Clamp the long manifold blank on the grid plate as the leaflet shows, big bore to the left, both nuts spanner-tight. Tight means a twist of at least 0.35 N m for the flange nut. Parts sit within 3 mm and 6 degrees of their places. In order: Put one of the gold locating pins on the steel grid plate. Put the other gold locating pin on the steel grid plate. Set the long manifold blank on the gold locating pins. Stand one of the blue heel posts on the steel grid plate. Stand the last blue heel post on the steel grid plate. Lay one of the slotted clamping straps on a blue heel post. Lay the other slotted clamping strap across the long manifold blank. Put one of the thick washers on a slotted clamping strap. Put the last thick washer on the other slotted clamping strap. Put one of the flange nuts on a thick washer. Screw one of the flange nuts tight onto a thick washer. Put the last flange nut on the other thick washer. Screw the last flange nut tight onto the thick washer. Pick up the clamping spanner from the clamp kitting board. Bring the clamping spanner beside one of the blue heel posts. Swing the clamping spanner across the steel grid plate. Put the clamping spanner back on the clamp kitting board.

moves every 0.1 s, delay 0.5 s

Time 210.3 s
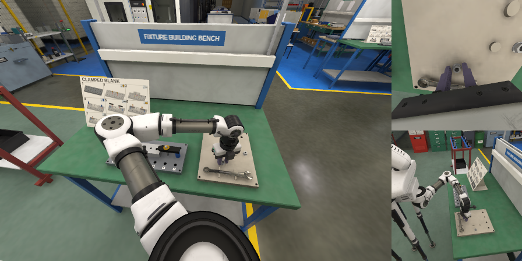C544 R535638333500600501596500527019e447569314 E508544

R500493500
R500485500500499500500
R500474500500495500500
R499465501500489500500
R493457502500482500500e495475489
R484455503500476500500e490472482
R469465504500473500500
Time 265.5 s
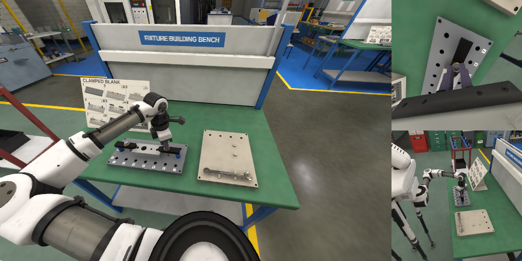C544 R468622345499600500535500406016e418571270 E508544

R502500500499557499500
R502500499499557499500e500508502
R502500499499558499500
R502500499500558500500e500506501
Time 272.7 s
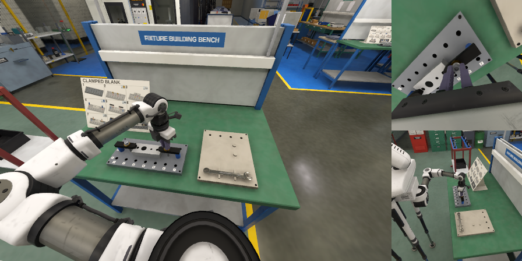C544 R468623345499600500575500434016e418568269 E508544

R502500500500557499500
R502500500500557499500e500506501
R502500500500557499500
R502500500500557499500e501507503
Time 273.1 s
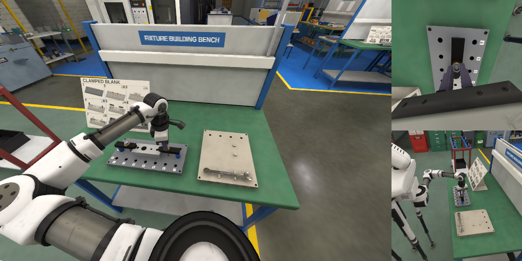C544 R468623345499600500504500400016e418573270 E508544

R502500499499557499500
R502500499499557499500e500505501
R502500499500557500500
R501500499500554500500e500506501
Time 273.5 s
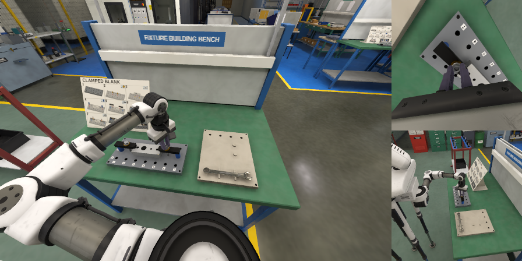C544 R468623345499600501431500428016e418575270 E508544

R501500499499535500500
R501500499499514500500
hold
hold
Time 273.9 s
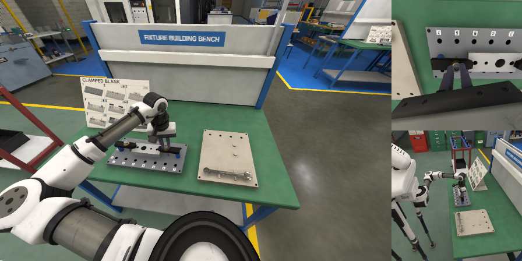C544 R469622345500600501400500500016e418577271 E508544

R501500499500500500510
hold
hold
hold
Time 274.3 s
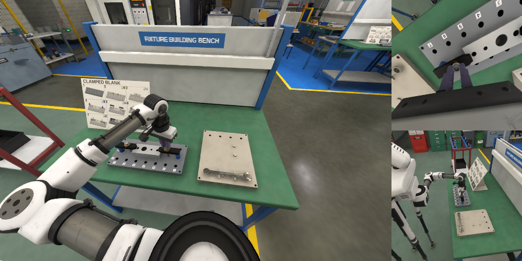C544 R469624345499600501408499540016e418581271 E508544

R500500500499496500500
R500500500499477499500
R500500500500457500500e500494499
R500500500500446500500
R500499500500444500500e499491497
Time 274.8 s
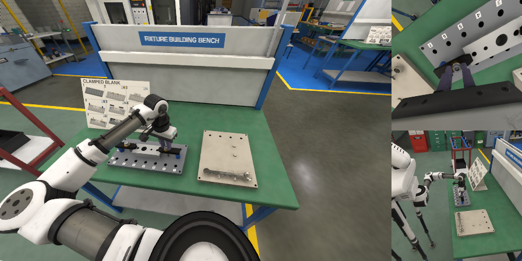C544 R469624345499600501408499540026e418581271 E508544

R500499500500443500500
R500500500500443500500e500491498
R500501500500443500500
R499500500500443500500
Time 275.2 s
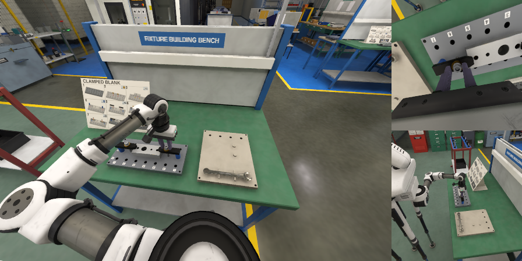C544 R469624345500600500401500511026e418580271 E508544

R500499500500443500500e500491498
R500500500500443500500
R500500500500443501500
R500500500500443500500e501490499
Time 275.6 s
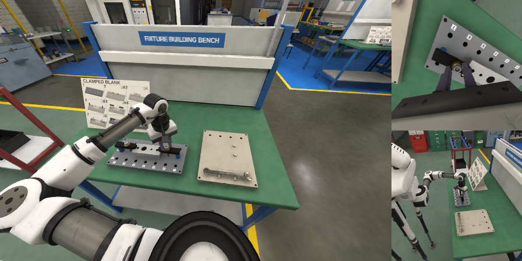C544 R469623345500600500423500436026e418577271 E508544

R500500500500443500500
R500500500500443500500
R500500500500443500500e501491499
R500500500500443500500
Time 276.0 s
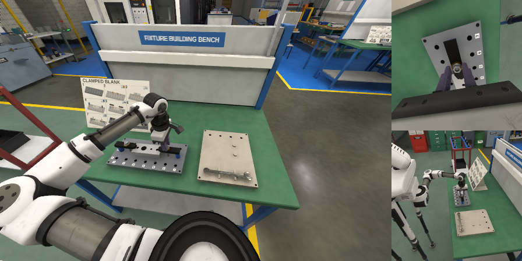C544 R469623345500600501493501400026e418573270 E508544

R500500500500443500500e501488498
R500500500500444500500
R500500500500443500500e502487499
R500500500500443500500
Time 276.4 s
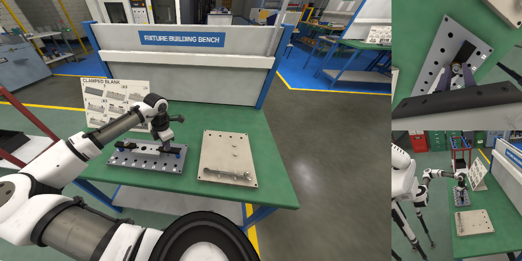C544 R469623345500600501567501426026e418570270 E508544

R500499500500443500500e503486499
R500500500500443499500
R500500500500443500500e503486498
R500500500500443500500
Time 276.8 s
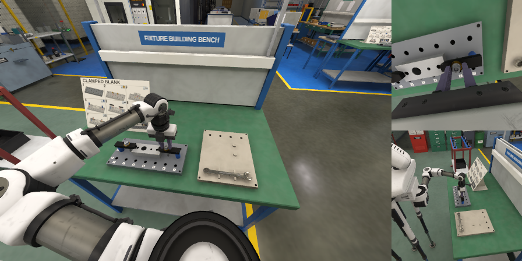C544 R469623345499600501600501497026e419566269 E508544

R500499500500444500500e504484499
R500500500500447500500
R500500500500465500500
hold
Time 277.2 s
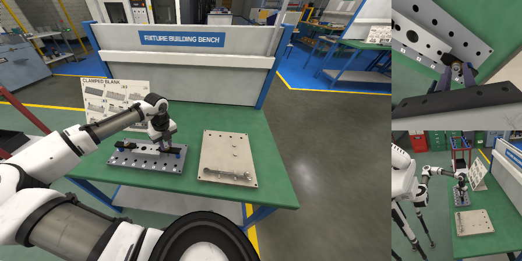C544 R469623345500600500571500570026e419561269 E508544

hold
R500500500500500500474
hold
hold
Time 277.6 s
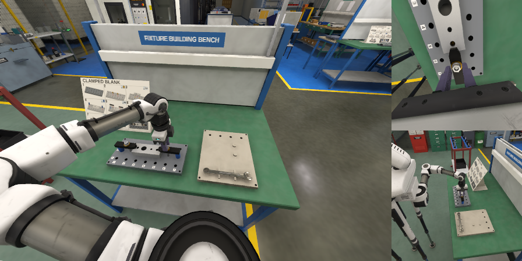C544 R469623345500600500501500600026e421555268 E508544

hold
R500500500500504500500
R500500500500523500500e499504500
R500500500500543500500
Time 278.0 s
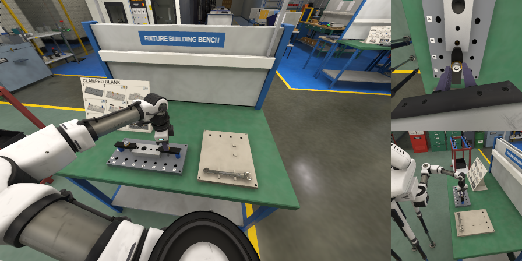C544 R469623345500600500488500599025e421554268 E508544

R500500500500554500500e496513500
R500500500500557500500
R500500501500557500500e496513500
R500500501500557500500
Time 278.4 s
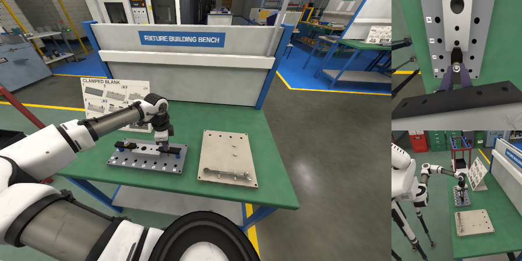C544 R469623345500600500493500600016e421555268 E508544

R500500501500557499500e498513502
R500500501500557499500
R501500502500557500500e497511500
R501500502501557500500
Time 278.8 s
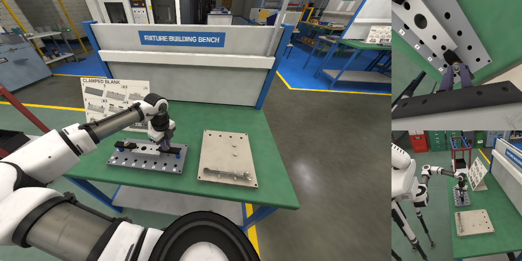C544 R469623345500600500563500577016e420559268 E508544

R501500502501557499500e499509501
R501500502500557499500
R502500502500557499500e499510502
R502500501500557499500
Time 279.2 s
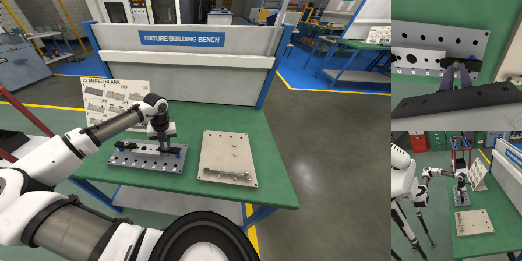C544 R469623344500600500600500508016e419565269 E508544

R502500501501557499500e500509502
R503500501500557499500
R503500501500557499500e500507502
R503500500500557499500
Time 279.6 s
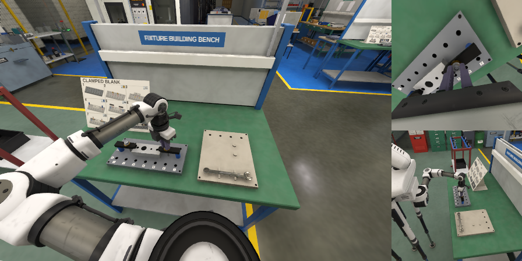C544 R468623345499600500575500434016e418569269 E508544

R503500500500557499500e500507501
R503500500499558499500
R503500499499558499500e500507502
R503500499499557499500
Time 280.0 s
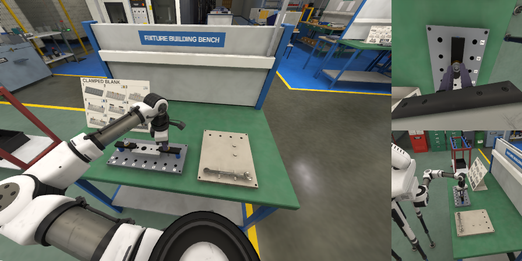C544 R468623345499600500504500400016e418573270 E508544

R502500499499557499500e500505501
R502500499499557499500
R502500499499557499500e500505501
R502500499499553500500
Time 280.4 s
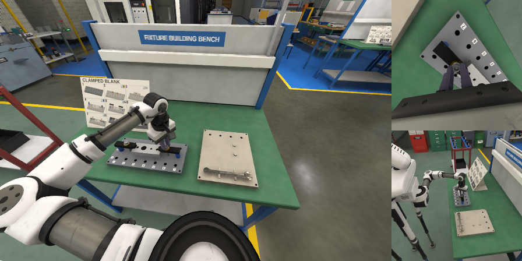C544 R468623345499600501431500428016e418575270 E508544

R501500499499535500500
hold
hold
hold
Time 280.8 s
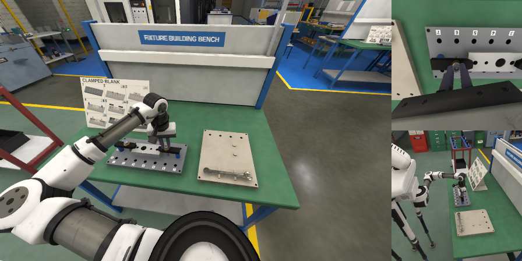C544 R468623345499600501400499500016e418578271 E508544

R501500499500500500510
hold
hold
hold
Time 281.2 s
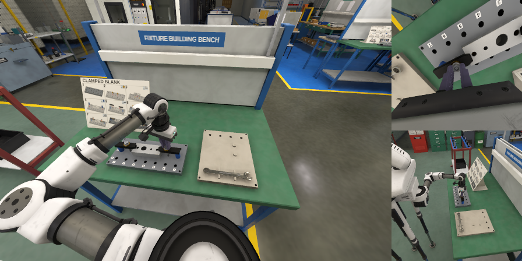C544 R469623345499600501408499540016e418580271 E508544

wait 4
R500500500500489499500
R500500500500469499500e500496499
R500500500500453500500
R500500500500447501500e499492498
R500500500500446500500
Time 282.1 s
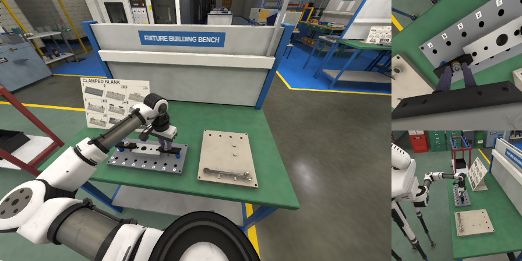C544 R469623345499600501408499540026e418580271 E508544

R499500500500446500500e500494499
R500500500500446500500
R500500500500446500500e500491498
R500499500500446500500
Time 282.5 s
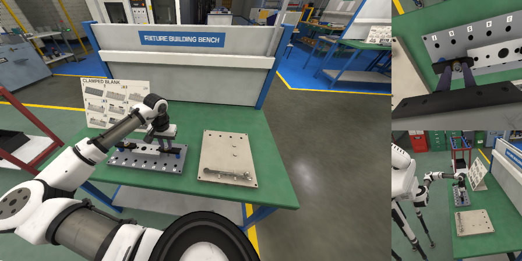C544 R469624345500600501400500504026e418579271 E508544

R500500500500446500500
R500500500500446500500e500494499
R500501500500447500500
R500500500500447500500e500490498
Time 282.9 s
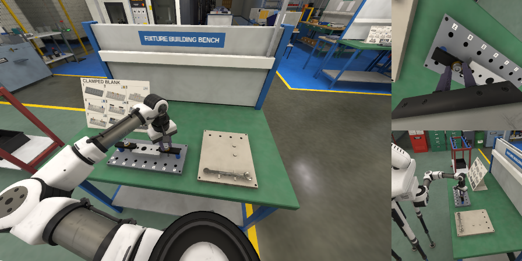C544 R469624345500600500425500434026e418577271 E508544

R500500500500446500500
R500499500500446500500e501490499
R500500500500446500500
R499500500500446500500e501489498
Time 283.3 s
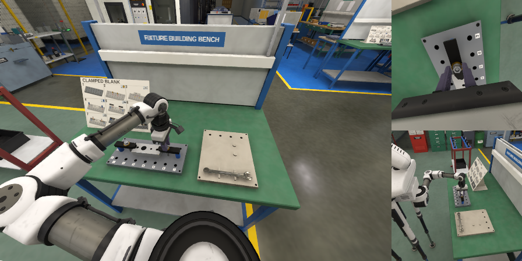C544 R469623345500600500492500400026e418574270 E508544

R500500500500446500500
R500500500500446500500e501489498
R500500500500447500500
R500500500500447500500e502488499
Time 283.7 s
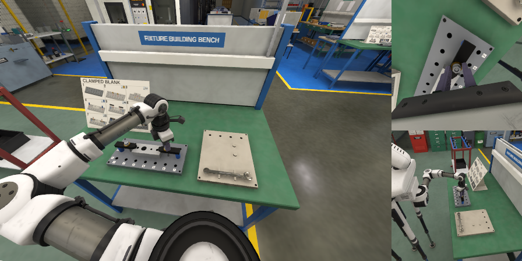C544 R469623345500600501563501422026e418571270 E508544

R500500500500446500500
R500499500500457500500
R500500500500478499500
hold
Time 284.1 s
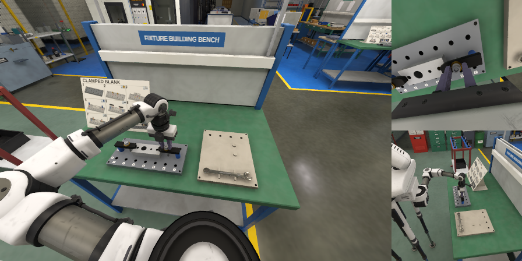C544 R469623345500600500599500487026e418567269 E508544

R500500500500500500500
R500500500500500500474
hold
hold
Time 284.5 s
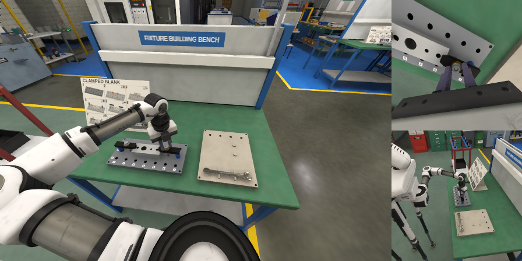C544 R469623345499600500584500555026e419563269 E508544

hold
hold
hold
R501500500500513500500e500499500
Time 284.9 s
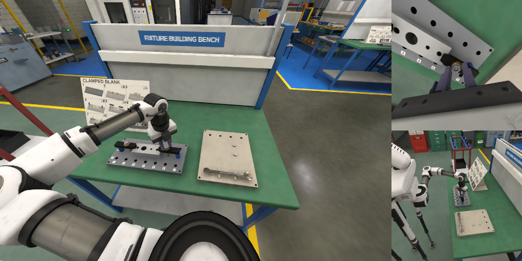C544 R469623345500600500580500559026e419563269 E508544

R501500500500534500500
R501500500500551500500e499508502
R501500500500558500500
R501500500500559500500e499512503
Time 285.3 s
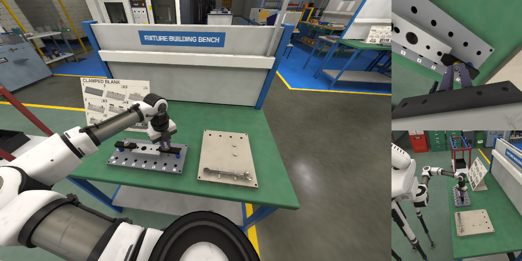C544 R469623345500600500580500560016e419563269 E508544

R501500500500559500500
R501500500500558500500e499508501
R501500500500558500500
R501500500500559499500e499510501
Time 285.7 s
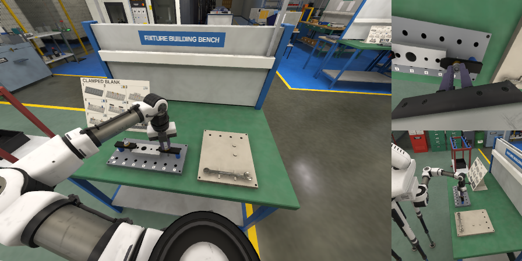C544 R469623345500600500599500514016e419565269 E508544

R501500500500559499500
R502500500500559499500e500508502
R502500500500558500500
R502500500500558500500e500508502
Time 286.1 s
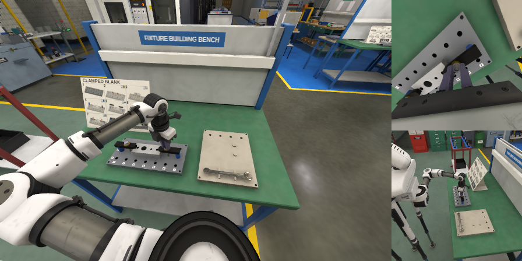C544 R469623345499600500578501437016e418569269 E508544

R501500500500559499500
R501500500500559499500e500507501
R501500500500559499500
R502500500500558500500e500504501
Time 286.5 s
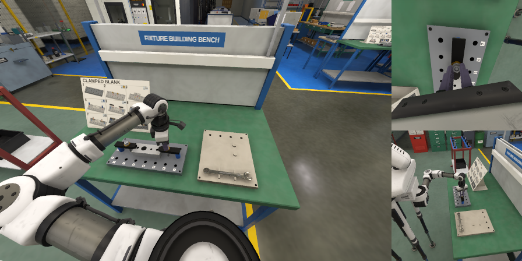C544 R469624345500600500506500400016e418573270 E508544

R502500500500558500500
R501500500500558500500e500506501
R501500500499559500500
R501500500499547500500e500502501
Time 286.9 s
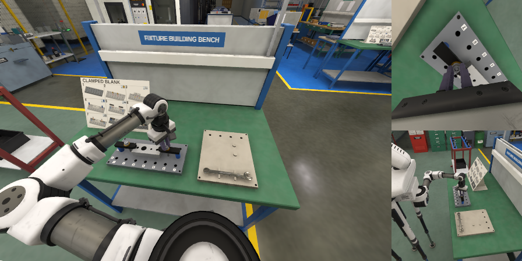C544 R468624345500600501431500427016e418577270 E508544

R501500500500525499500
hold
hold
R501500500500500500500
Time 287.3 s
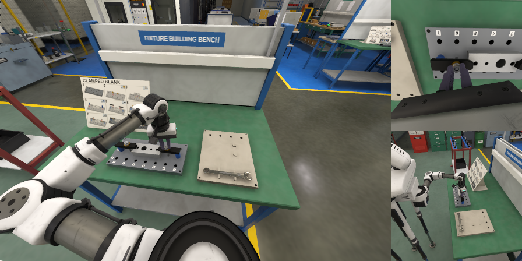C544 R469624345500600501400500500016e418579271 E508544

hold
hold
R501500500500500500511
hold
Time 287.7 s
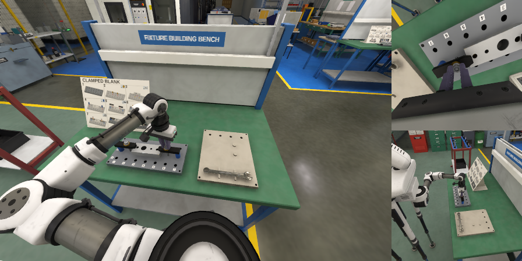C544 R469623345500600501405500532016e418579271 E508544

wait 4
R500496500
R500489500
R504485499500493500507
R510485496500480500500
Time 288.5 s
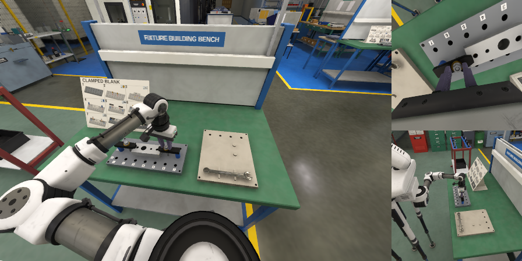C544 R469623345500600501405500532027e418579271 E508544

R516489494500468500500e503488506
R517493494500459500500e502487504
R518497494500455500500e502488504
R520499493500453500500e503490506
R523500492500453500500e504487507
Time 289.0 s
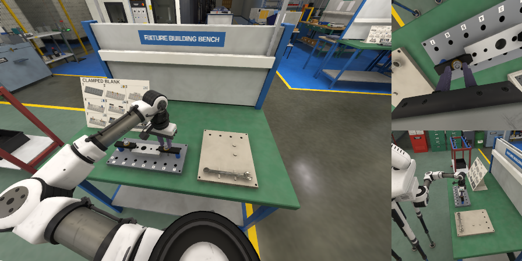C544 R469620345500600501404500529027e418578271 E508544

R525500491500453500500e504486507
R525500491500453500500e505485508
R525500491500453499500e506486509
R525499492500452499500e506485509
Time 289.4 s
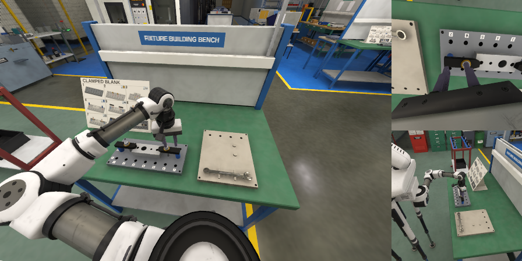C544 R476617342500600501403500476034e419573273 E508544

R526499491500452500500e507483510
R525500491500453500500e509480510
R525500492500453500500e510480511
R525499492500453499500e511479510
